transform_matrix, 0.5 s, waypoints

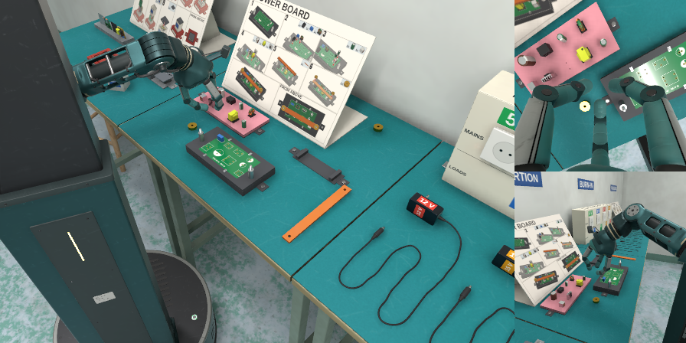R 110 -373 109, 2 -34 -94, -81 55 -22, 25, tips 0 -21 153, 19 11 153, -18 10 152. Base. Camera -781 -198 754, 67 -22 -71, -33 -94 -2
matrix: -0.588 -0.809 0.023 0.110 -0.766 0.547 -0.337 -0.373 0.260 -0.215 -0.941 0.109; gripper: 0.025; thumb: 0.000 -0.021 0.153; index: 0.019 0.011 0.153; middle: -0.018 0.010 0.152
base: 0.000 0.000 0.000

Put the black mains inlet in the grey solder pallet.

matrix: -0.886 -0.460 0.061 0.214 -0.462 0.862 -0.209 -0.451 0.043 -0.213 -0.976 0.089; gripper: 0.036; thumb: 0.000 -0.026 0.153; index: 0.023 0.013 0.153; middle: -0.023 0.013 0.152
